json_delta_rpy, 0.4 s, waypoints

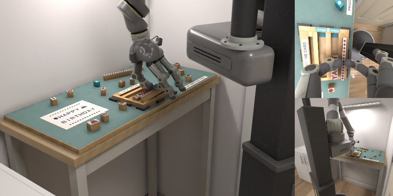R 390 148 921, -9 -21 -97, -88 -43 17, 3, tips 0 -14 158, 30 95 176, 0 11 160, -30 95 176. Base. Camera -675 661 1387, 84 -38 -39, -42 -91 -1

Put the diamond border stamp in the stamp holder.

{"arm": {"position": {"x": -4.6, "y": 1.0, "z": -3.6}, "rotation": {"roll": 3.8, "pitch": -6.5, "yaw": 0.2}, "grip": 0.00, "thumb": {"thumb_x": 0.0, "thumb_y": 4.8, "thumb_z": -2.7}, "index": {"index_x": 0.0, "index_y": 0.1, "index_z": -0.1}, "middle": {"middle_x": 0.0, "middle_y": -7.8, "middle_z": -4.0}, "ring": {"ring_x": 0.0, "ring_y": 0.7, "ring_z": 0.7}}}
